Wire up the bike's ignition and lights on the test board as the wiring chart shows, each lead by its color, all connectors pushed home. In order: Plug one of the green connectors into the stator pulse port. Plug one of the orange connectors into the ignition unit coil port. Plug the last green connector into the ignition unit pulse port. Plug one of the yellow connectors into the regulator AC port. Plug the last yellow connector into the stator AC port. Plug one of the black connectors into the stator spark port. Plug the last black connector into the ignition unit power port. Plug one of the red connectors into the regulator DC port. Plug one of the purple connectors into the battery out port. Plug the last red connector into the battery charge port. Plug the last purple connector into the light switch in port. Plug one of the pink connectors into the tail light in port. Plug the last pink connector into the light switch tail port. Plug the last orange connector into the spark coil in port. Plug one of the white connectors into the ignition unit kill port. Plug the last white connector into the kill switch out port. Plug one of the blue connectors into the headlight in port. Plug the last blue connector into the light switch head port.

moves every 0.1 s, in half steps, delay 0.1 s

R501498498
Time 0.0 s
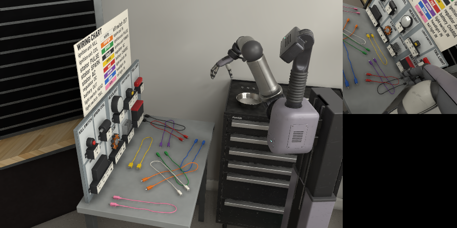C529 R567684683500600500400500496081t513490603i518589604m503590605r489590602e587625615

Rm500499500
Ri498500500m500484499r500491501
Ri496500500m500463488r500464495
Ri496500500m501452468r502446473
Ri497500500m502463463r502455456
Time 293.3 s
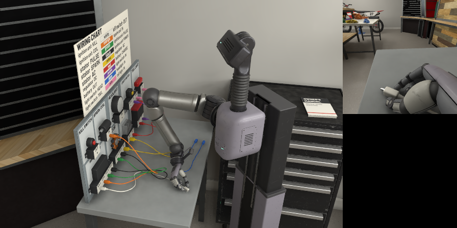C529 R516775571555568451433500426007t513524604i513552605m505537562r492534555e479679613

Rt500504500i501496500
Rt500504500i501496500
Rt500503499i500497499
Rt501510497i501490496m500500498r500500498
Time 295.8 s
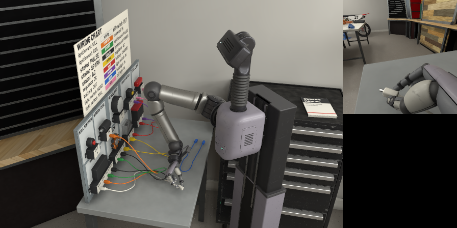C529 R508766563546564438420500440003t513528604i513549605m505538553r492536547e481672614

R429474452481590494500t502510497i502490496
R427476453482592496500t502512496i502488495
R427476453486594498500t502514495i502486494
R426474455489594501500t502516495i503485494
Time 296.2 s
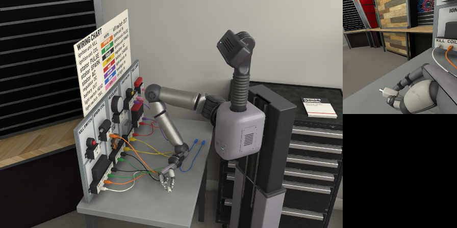C529 R495761554512555417401499485003t513528604i513548605m505538553r492536547e481678622

R426472455493596502500t502518494i503483493
R426468457495596503500t502519493i503482492
R427464458496596501500
R428458462497596501500t504517493
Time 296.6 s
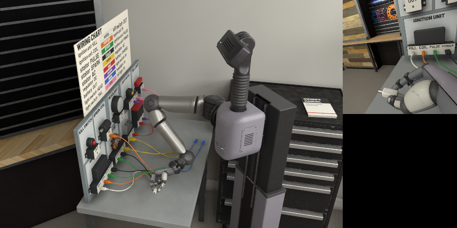C529 R482756547469551420407499536002t512529604i517548605m505538553r492536547e480689617

R428452464497596501500t503518493
R428446468501594498500e497502398
R431438472501594496500e498442375
R435426479504594495500t505514495i498485493
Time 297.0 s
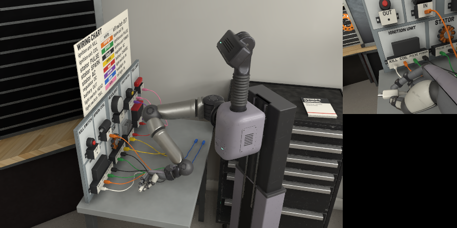C529 R468749543433551446437500578000t508531603i519548605m505538553r492536547e479696605

R441412487504594495500t506516494i498483492e518384386
R446402504502592492500i499482492e526382414
R450396518502588488500t507517494e530382440
R449392542499576485500e528388479
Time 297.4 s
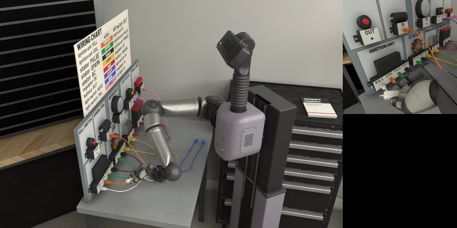C529 R457736542417554486482499598001t507530603i513548605m505538553r492536547e480680587

R444394564498562480500t506515495i503483493e529384516
R431410577497548478500t505509498i502489496r499501500e528396532
R422434580495536477500t504508498i502491497e526416531
R418460566495526482500t503508498e522442516
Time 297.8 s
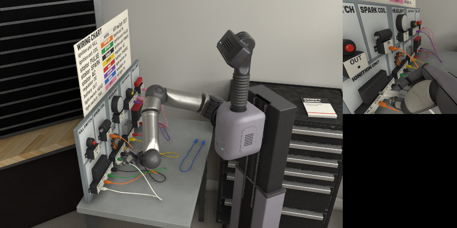C529 R448721553423562513516500599003t509528604i513548605m505538553r491536547e485662586

R419480550497516489500t501509497e519462500
R433492531t500510497e512480489
R450498519t500512496i501488495e508492488
R472498510t501514495i502486494e505496491
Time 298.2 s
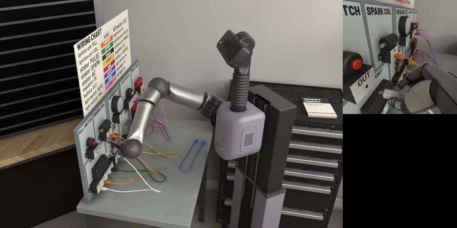C529 R435718561429567519525500597003t509528604i514548605m505538553r491537547e488655587

R486500504500500500500t501508498i501491497
R497498501
Rt503508498
hold
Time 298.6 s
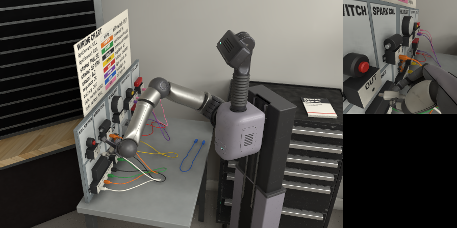C529 R432718562429567519526500597002t506528604i514548605m505538553r491537547e489654586

hold
hold
hold
R503498497
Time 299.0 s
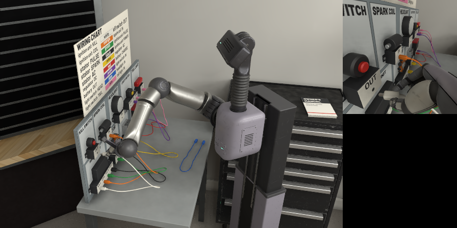C529 R433718562429567519526500597003t507528604i514548605m505538553r491537547e489654586

hold
hold
hold
hold
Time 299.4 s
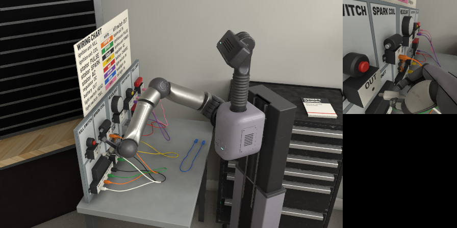C529 R433718561429567519526500597003t507528604i514548605m505538553r491537547e489654586

hold
hold
hold
R502498501
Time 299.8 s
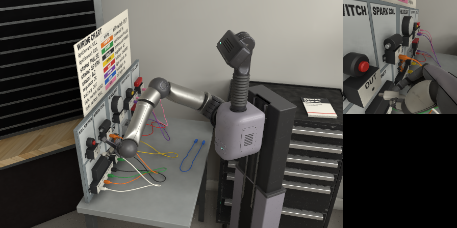C529 R433718561429567519526500597003t507528604i514548605m505538553r491537547e489654586

R501498503
Rt503507498i501493498
R499498504i501494498m500499501r500499501
hold
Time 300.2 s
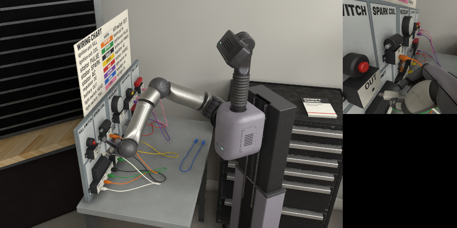C529 R433718562429567519526500597003t507528604i514548605m505538553r491537547e489654586

Rt503506499
Ri501494498m500500501
Rr501500501
Rm500500501
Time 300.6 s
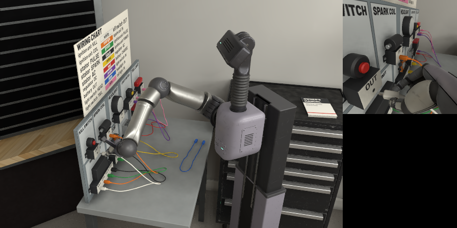C529 R432718562429567519526500597003t508527604i514548605m505537554r491536548e488654587

Rm500500501
hold
hold
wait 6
R499496497497514495500t502508498i501493498
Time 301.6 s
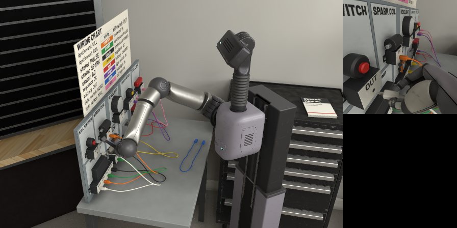C529 R432718562429567519526500597003t508527604i514548605m505537555r492536549e488654587

R492496498497526491500t502509497i501492497
R490496497497524491500t502510497i501491497m500500499r500500499
R490496499498516493500t501510497
R492498499m500500498
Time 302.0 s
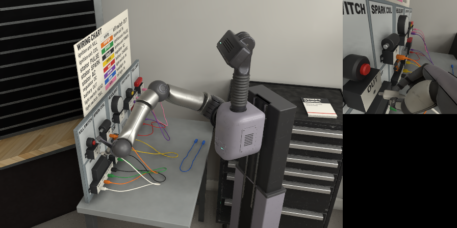C529 R431718562434571525536500593002t508528604i514548605m505537554r492536548e488657585

R493496502
R493498502
R493498502
R493498502
